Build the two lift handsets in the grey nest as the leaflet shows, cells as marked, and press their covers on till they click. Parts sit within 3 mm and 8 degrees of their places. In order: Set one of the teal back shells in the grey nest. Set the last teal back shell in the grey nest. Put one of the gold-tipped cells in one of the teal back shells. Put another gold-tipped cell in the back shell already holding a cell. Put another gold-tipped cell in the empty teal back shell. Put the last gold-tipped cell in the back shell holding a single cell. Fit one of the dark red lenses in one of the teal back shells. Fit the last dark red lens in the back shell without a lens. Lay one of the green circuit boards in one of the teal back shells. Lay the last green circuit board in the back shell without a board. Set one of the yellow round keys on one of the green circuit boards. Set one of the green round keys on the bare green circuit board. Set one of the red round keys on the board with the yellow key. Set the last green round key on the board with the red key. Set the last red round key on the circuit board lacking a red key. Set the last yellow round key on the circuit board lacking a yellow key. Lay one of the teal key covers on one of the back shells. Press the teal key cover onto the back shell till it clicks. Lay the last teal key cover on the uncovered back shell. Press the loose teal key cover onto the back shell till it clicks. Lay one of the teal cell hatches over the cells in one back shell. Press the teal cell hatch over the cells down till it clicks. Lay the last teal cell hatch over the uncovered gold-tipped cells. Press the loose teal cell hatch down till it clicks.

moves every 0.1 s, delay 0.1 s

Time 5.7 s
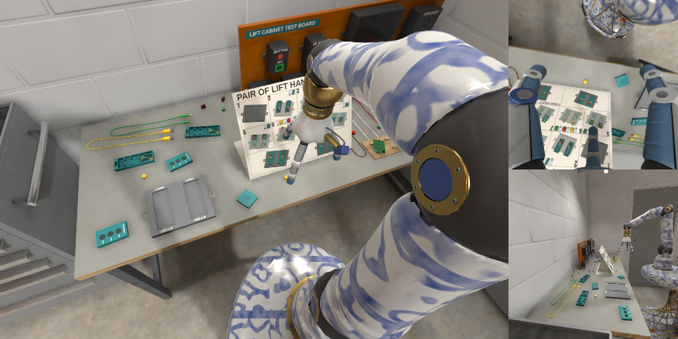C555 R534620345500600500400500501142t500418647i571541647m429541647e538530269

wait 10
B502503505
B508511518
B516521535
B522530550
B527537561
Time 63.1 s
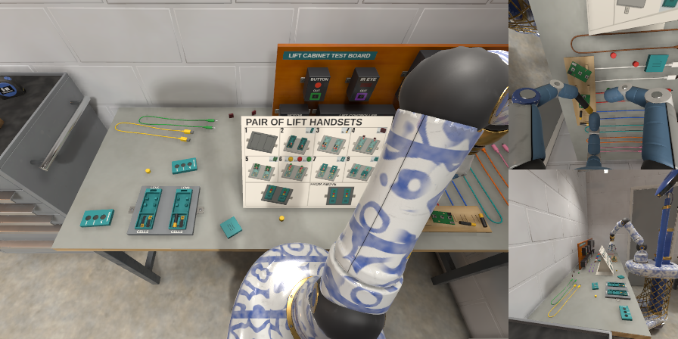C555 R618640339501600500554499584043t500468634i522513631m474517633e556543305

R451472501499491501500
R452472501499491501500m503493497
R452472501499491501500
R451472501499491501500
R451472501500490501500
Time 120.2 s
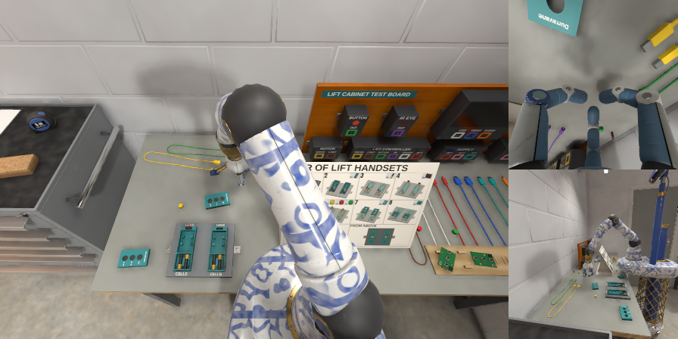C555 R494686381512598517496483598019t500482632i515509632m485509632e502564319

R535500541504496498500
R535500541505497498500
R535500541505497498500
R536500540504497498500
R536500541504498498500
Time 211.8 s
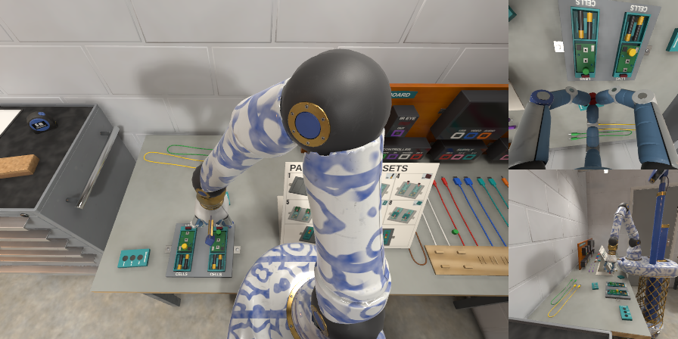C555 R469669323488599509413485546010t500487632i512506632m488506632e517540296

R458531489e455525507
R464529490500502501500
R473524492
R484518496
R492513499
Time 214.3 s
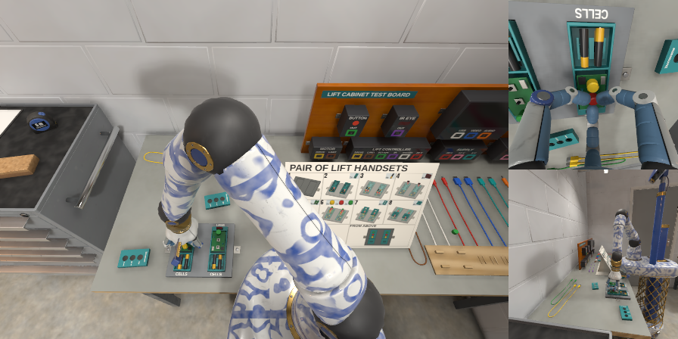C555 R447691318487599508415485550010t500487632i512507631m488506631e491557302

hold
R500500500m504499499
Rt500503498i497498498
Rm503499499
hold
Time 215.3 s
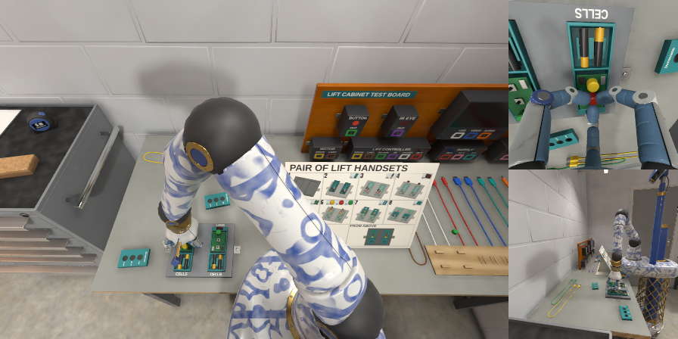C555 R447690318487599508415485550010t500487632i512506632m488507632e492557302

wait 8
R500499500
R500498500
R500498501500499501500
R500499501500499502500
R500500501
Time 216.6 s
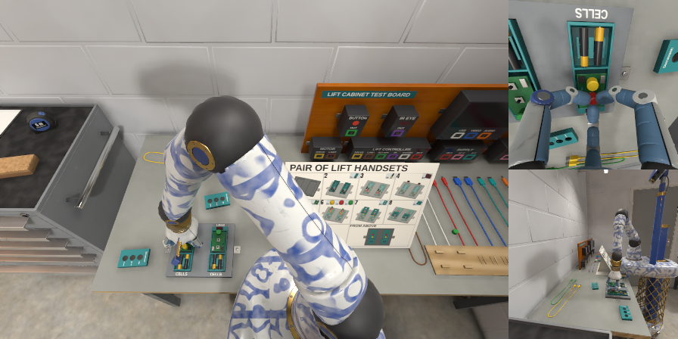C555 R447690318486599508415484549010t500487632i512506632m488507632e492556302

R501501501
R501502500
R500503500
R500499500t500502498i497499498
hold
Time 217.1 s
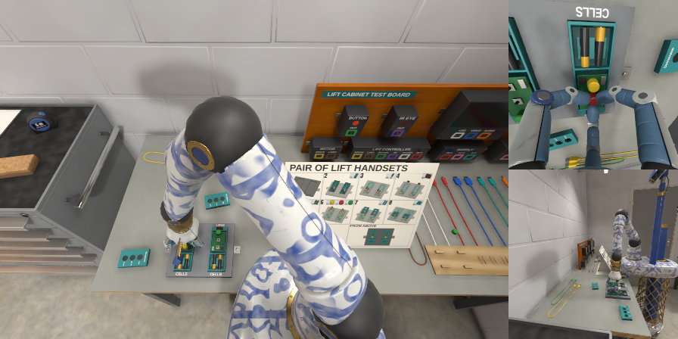C555 R447691319485599508415483549010t500487632i512506632m488507631e492557302

hold
hold
hold
R500500500
hold
R500497500
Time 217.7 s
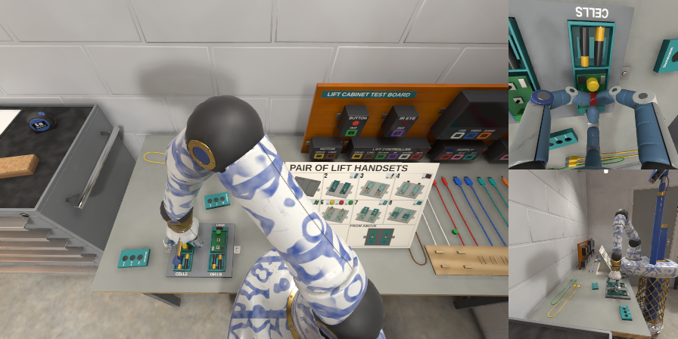C555 R447690319485599508415483549010t500487631i512507632m488507632e492556302

R500495500
R500494500
R500495500
hold
hold
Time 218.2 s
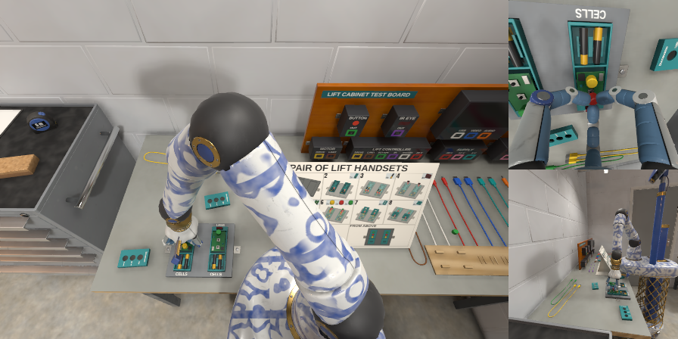C555 R447688319485599508415483549010t500487631i512507632m488507632e494555302

R500499500
hold
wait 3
R500501500501500500500
R500502501503500499500
R500503501503500498500
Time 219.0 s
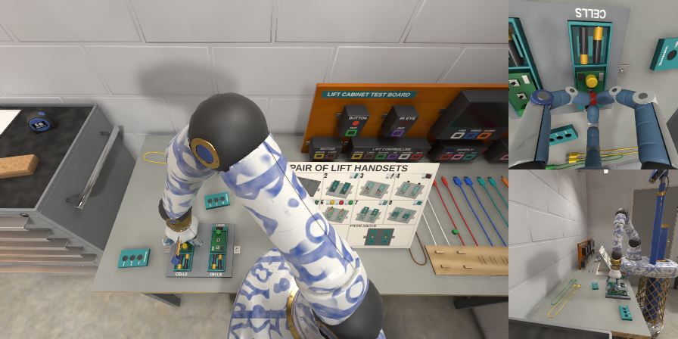C555 R447688319485599509415483549010t500487631i512507632m488507632e494555302

R500503500
R500503500
R500503500
R500503500
R500500500t500502500i496499498m503497498
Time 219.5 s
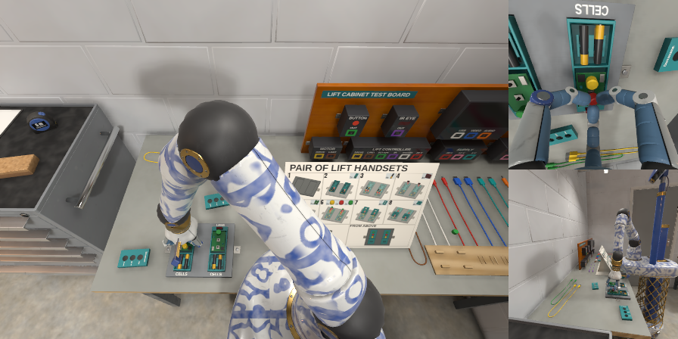C555 R447690319487599511414483549010t500487631i512507632m488507632e491556299

hold
Rm504497497
Rt500502499
hold
hold
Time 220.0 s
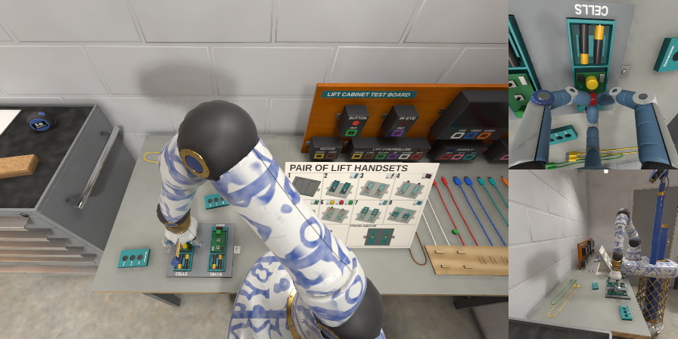C555 R447689319487599511414483549010t500487632i511507631m487506632e491556299

hold
Rt500501499i499498499m504499498
R501499500
R501498500
R500496500
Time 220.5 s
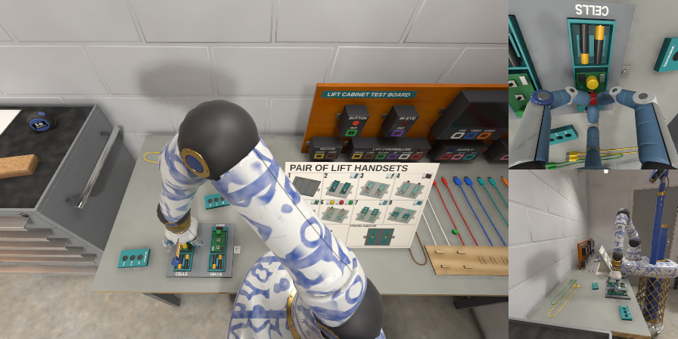C555 R447689319487599511414483549010t500487632i512507632m488507632e491555299

R500495500
R500496500
hold
hold
hold
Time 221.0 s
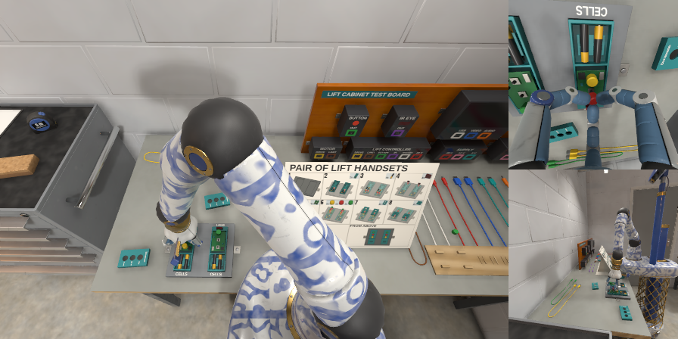C555 R447688319487599511414483549010t500487632i512507632m488507632e492554299

R500499500
hold
hold
R500500500
hold
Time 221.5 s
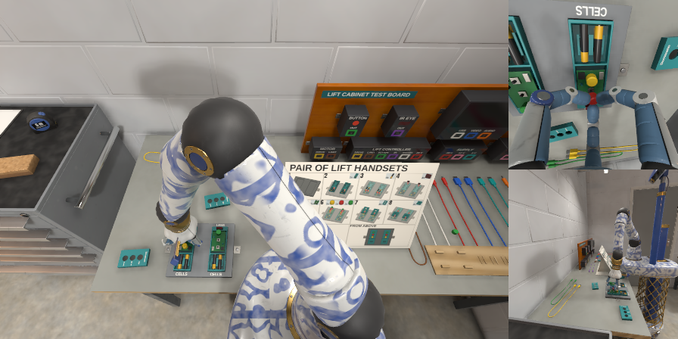C555 R447688319487599511414483549011t500487632i512507632m488507632e492554299

hold
hold
hold
hold
hold
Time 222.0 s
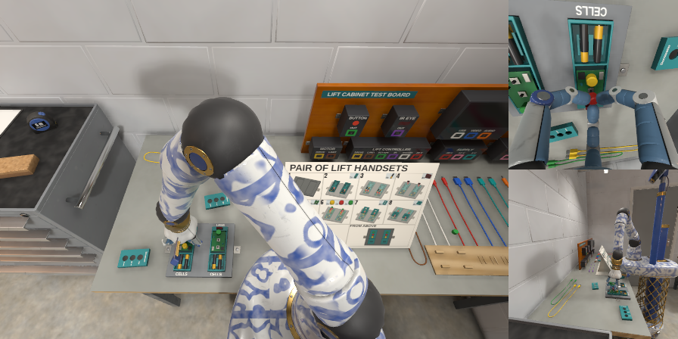C555 R447688319487599511414483549011t500487632i512507632m488507632e492554299

hold
hold
R500501500500500501500
R500503500499499501500
R500504501
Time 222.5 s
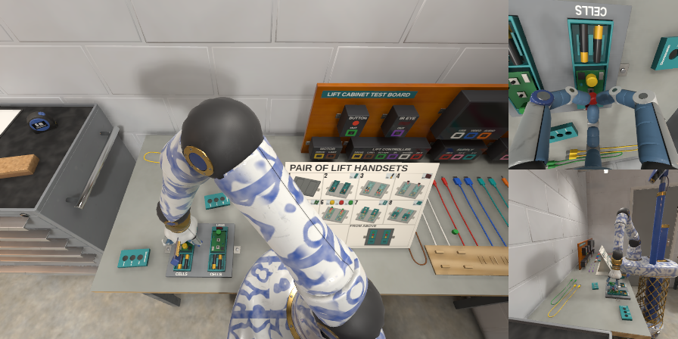C555 R447688319486598510414483549011t500487632i512507632m488507632e492554299

R500504501
R500504500
R500503500
R500499500
hold
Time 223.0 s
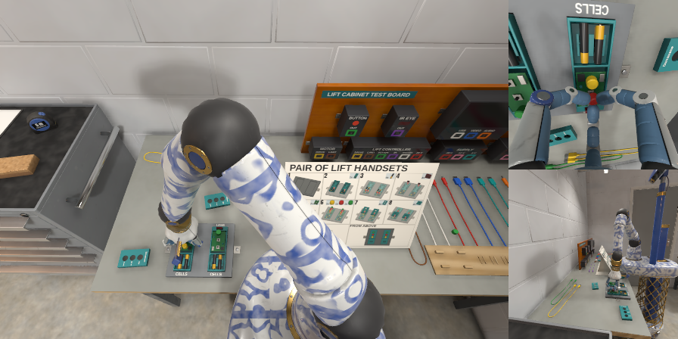C555 R447690319486599510414483548011t500487632i512507632m488507632e491556301

Rt500502499i498499500m503497498
hold
hold
Rm503498498
R501499500
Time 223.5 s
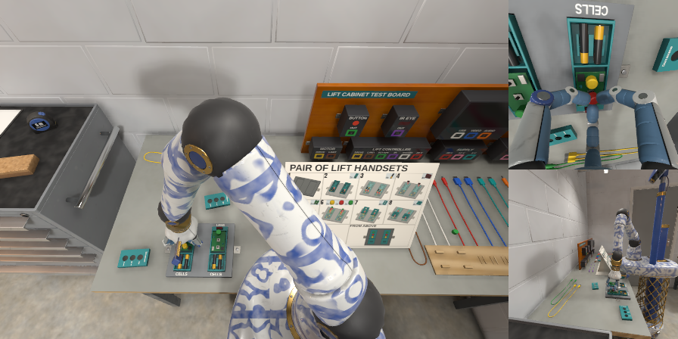C555 R447689319486599510414483548010t500487632i512507633m488506632e492556300

R501496500
R500494500
R500496500
hold
hold
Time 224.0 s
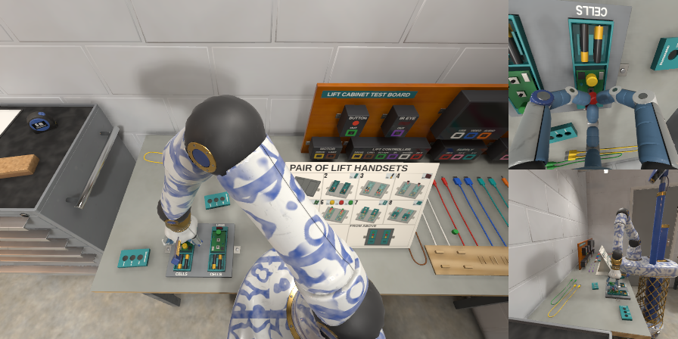C555 R447688319486599510414483548010t500487632i512507633m488506632e493555300

hold
Ri497498498m502499498
hold
hold
hold
R500501501499499501500
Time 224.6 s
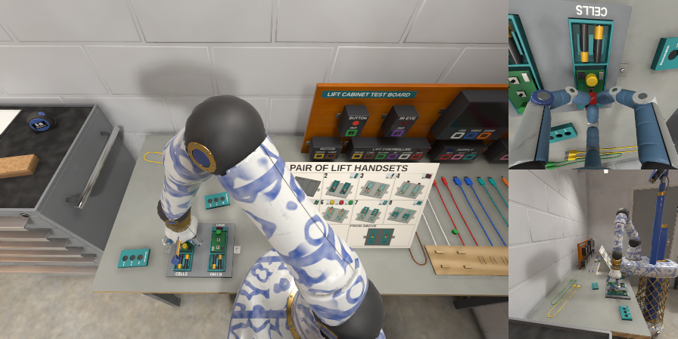C555 R447688319486599510414483548010t500487632i512507633m488506632e493555300

R500503501498498502500
R500505501
R500505500
R500504500m503499499
R500499500t500502499i496498497m504499498
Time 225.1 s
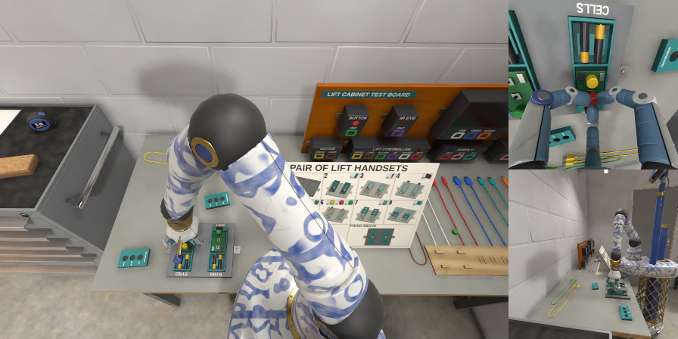C555 R447690319484598508413482547010t500487632i512507632m488506632e493556303

R500499500i496497497
hold
hold
hold
hold
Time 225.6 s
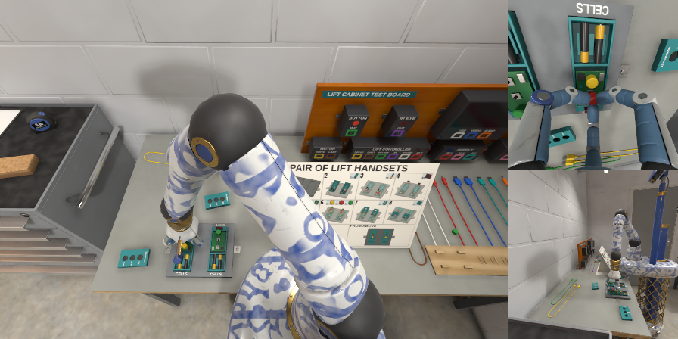C555 R447689319484598508413482547010t500487632i512507632m488507632e493556303

R501498500
R501496500
R500495500
R500496500
R500497500t500503498m503497498
hold
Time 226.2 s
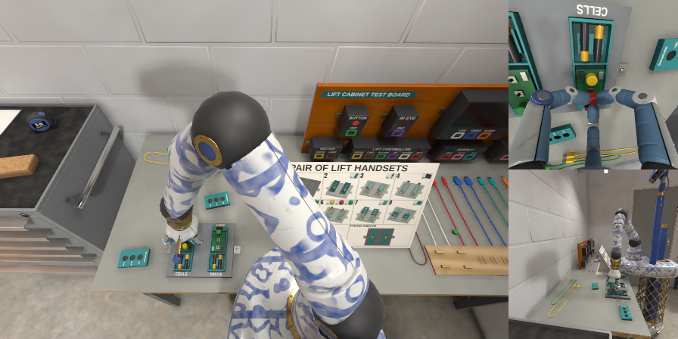C555 R447688319484598508413482547010t500487632i512506632m488507632e494555303

hold
hold
hold
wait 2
R500494500
R499488503
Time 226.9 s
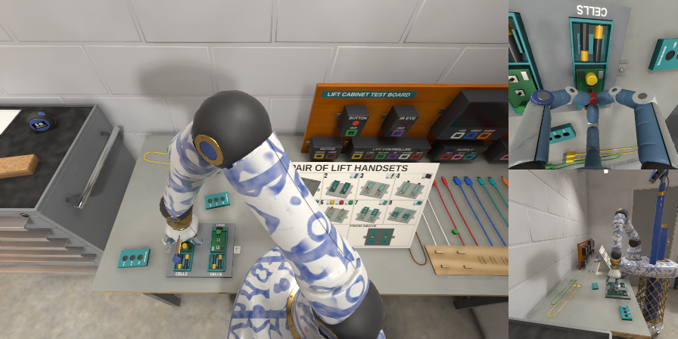C555 R447687319484598508413482547010t500487632i512506632m488506632e495555303

R495487515
R490489530
R486494542
R484499548501500500500
R484507547
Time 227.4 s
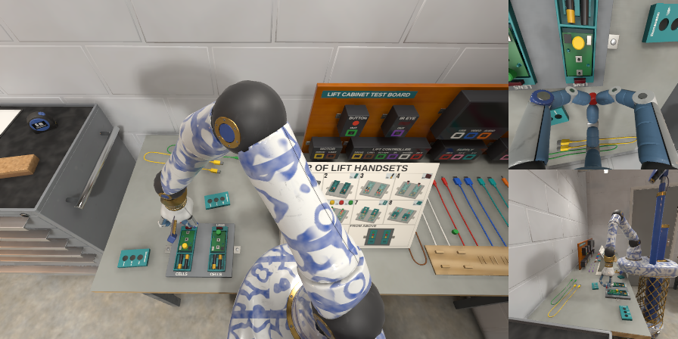C555 R442682333485599507413483547010t500487632i512506632m488506632e500556309

R485515541
R490524527
R496528512
R499524502
R500515500
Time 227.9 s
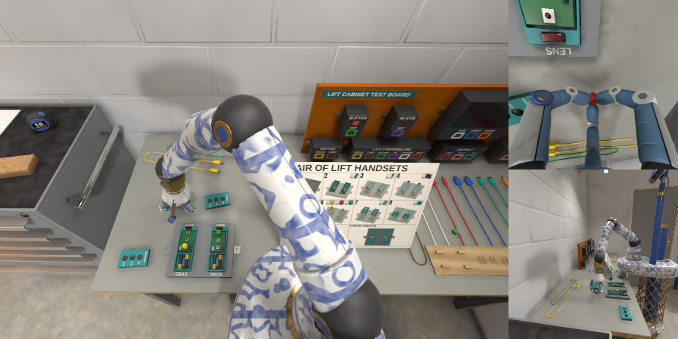C555 R437693348485599508413483547010t500487632i512506632m488506632e497570320

R500507500
hold
hold
hold
Rm505499497
R500502499
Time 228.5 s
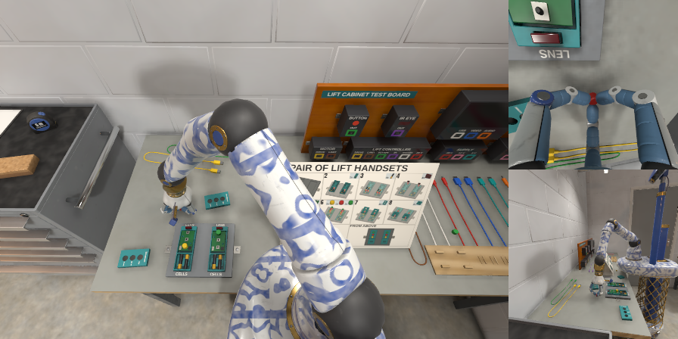C555 R437695348485598508413482547010t500487632i512506632m488506632e495572321

R500503500
R500503500
R501502500
R501503500m503497498
R500503500
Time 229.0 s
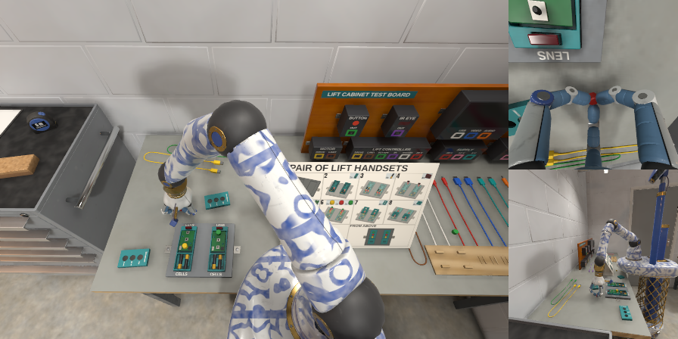C555 R437697348485598508413482546010t500487632i512506632m489507632e495573321

R500502500
R500499500
hold
hold
Ri496498498
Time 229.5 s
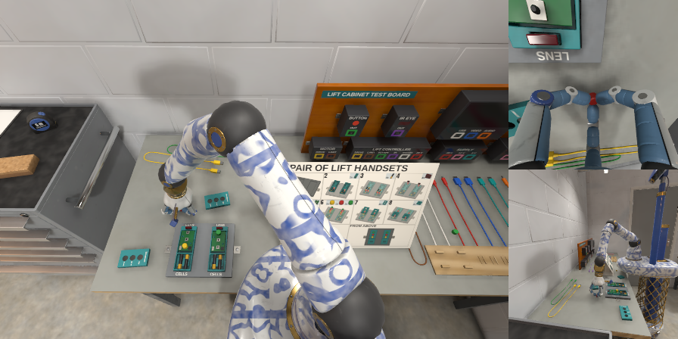C555 R437697348485598508413482546010t500487632i512506632m488507632e495573321

hold
hold
Rt500501499i498499498m502499499
Rt500501500i500500499m501500500
Rt500499500i501500500m499500500
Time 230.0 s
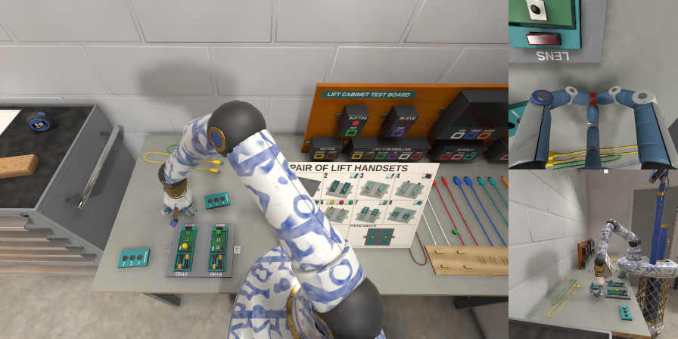C555 R437697348485598508413482547010t500487632i512506632m488507632e495573321

Rt500498500i502501500m498501500
Rt500497500i502501500m497501500
Rt500496500i503502500m496502500
Rt500495500i504503500m496502500
Ri503502501
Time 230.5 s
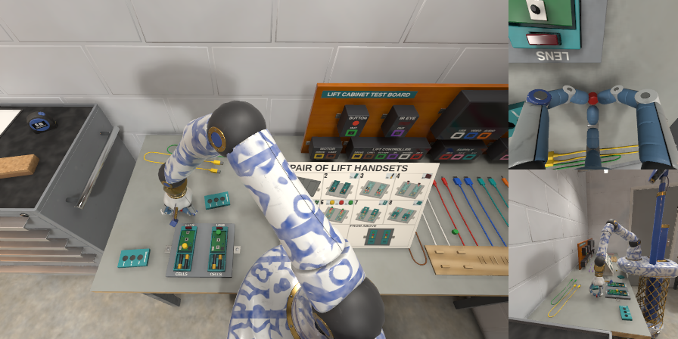C555 R437697348485598508413482547017t500483632i515508632m485508632e495573321

Rm498501501
Rt500499501
Ri501501500
Rm500501500
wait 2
R500499500
hold
R500497500499500499500
R500495500498499497500
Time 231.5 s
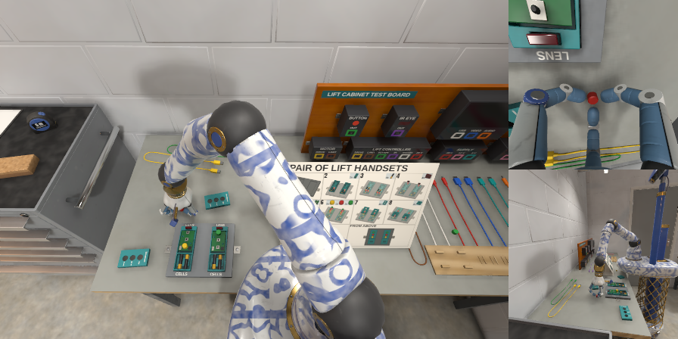C555 R437697348485598508413483547024t500480633i518510633m483510633e495573321

R500493500497498494500
R499492501496497491500
R499492500496497491500
R500494499496498493500
R502496499498499495500
